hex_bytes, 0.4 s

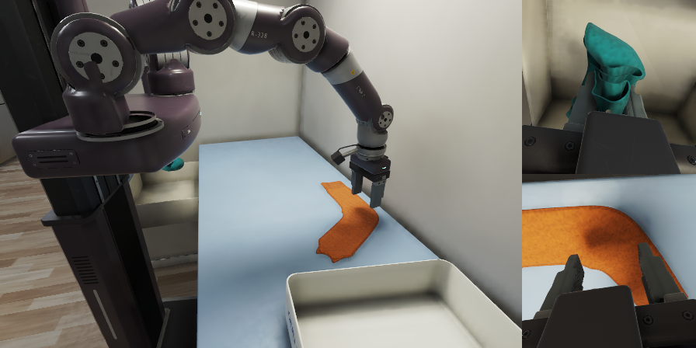R 282 368 603, 8 100 3, 34 0 -94, 64. L -406 414 1004, 2 100 0, 20 0 -98, 27. Base. Camera 1236, -1 44 90, 100 2 0

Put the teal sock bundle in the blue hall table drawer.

8057FA8028008008005087E0800CA5800800800B85800800800
